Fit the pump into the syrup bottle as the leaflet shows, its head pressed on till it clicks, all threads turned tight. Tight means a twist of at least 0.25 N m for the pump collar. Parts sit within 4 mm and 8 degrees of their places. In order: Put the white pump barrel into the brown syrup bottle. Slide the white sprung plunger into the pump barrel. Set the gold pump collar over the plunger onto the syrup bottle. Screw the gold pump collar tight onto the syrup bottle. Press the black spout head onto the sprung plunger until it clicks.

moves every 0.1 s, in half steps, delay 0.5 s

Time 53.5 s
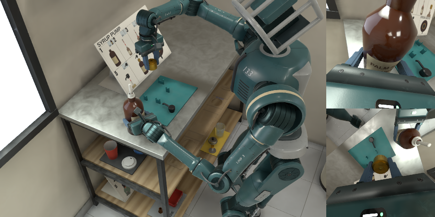C543 R468716543501600500434500425041e514680598 L448768525454534582587500549085e532766436

R469514468500468502500
R486528488500486500500
R496540499
R500548502
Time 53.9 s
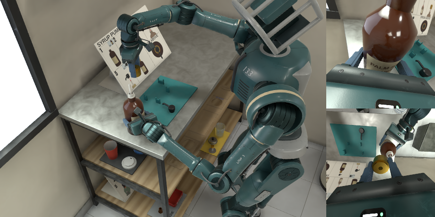C543 R452713526500600500485500401041e506678574 L448768525454534582587500549085e532766436

R500542500
R502524500
R502510500
R500504500
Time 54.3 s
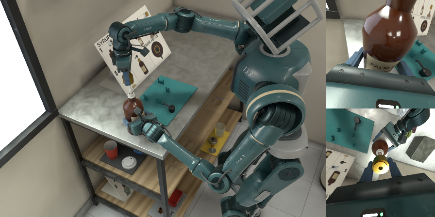C543 R448718521500600500500500400041e504681568 L448768525454534582587500549085e532766436

hold
hold
R500500500
hold
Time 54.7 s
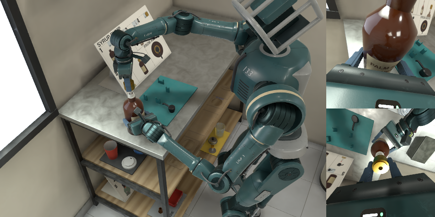C543 R449724522500600500500500400041e504684570 L448768525454534582587500549085e532766436

hold
R500502500
R500508502498500500500
R501510504
R501510504
R501510502
R500512500
R500512500
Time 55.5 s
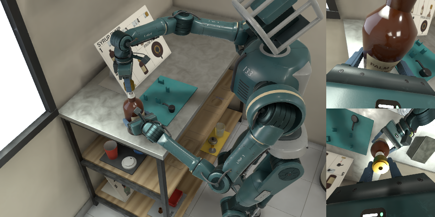C543 R448725521500600500500500400041e504685570 L448768525454534582587500549085e532766436

R500512500
R500512500
hold
hold
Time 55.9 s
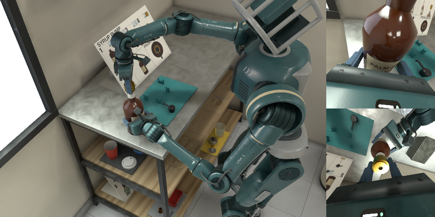C543 R449727522500600499500499400041e504686572 L448768525454534582587500549085e532766436

hold
R500514500500500498500
R500528500
R498530500
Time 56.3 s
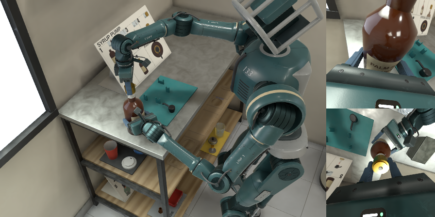C543 R449730522500600499500499400041e503687572 L448768525454534582587500549085e532766436

R500522500
R500516500
R500512500500508500500
R500508500500546500500
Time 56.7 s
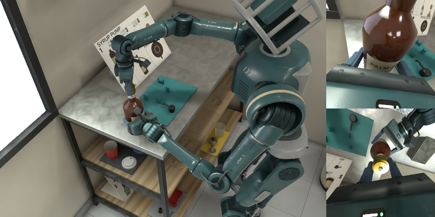C543 R449732522501600500500500400041e503689572 L448768525454534582587500549085e532766436

R498504500500588500500
R498504500500610500500
R498504500500614498500
R498504500502614499500
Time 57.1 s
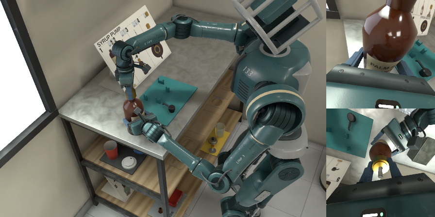C543 R449736522501600500499500400041e503691573 L448768525454534582587500549085e532766436

R498504500502614499500
R500506502502614499500
R500506502502614499500
R500506502502614499500
